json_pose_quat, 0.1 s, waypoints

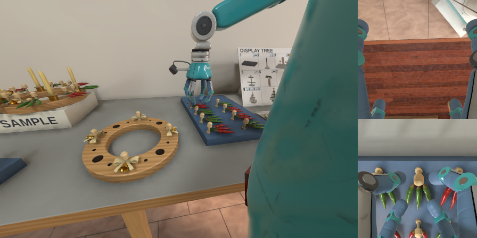R 333 -450 87, -1 1 -100, 5 -100 -1, 39, tips 0 -26 123, 27 0 123, 0 27 123, -26 0 123. L 303 347 339, 0 0 -100, 0 -100 0, 126, tips 0 73 123, 73 0 123, 0 -73 123, -73 0 123. Base. Head -53 29. Camera 132 -72 235, 53 -70 -48, -80 -61 0
{"right": {"position": [0.333, -0.450, 0.087], "rotation": [0.003, -1.000, -0.026, 0.005], "gripper": 0.039, "thumb": [0.000, -0.026, 0.123], "index": [0.027, 0.000, 0.123], "middle": [0.000, 0.027, 0.123], "ring": [-0.026, 0.000, 0.123]}, "left": {"position": [0.303, 0.347, 0.339], "rotation": [0.000, 1.000, 0.000, -0.001], "gripper": 0.126, "thumb": [0.000, 0.073, 0.123], "index": [0.073, 0.000, 0.123], "middle": [0.000, -0.073, 0.123], "ring": [-0.073, 0.000, 0.123]}, "base": [0.000, 0.000, 0.000], "head": [-0.921, 0.499]}

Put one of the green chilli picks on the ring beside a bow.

{"right": {"position": [0.334, -0.450, 0.074], "rotation": [0.003, -1.000, -0.027, 0.005], "gripper": 0.029, "thumb": [0.000, -0.022, 0.123], "index": [0.021, 0.000, 0.123], "middle": [0.000, 0.021, 0.123], "ring": [-0.021, 0.000, 0.123]}, "left": {"position": [0.304, 0.347, 0.339]}, "head": [-0.914, 0.499]}
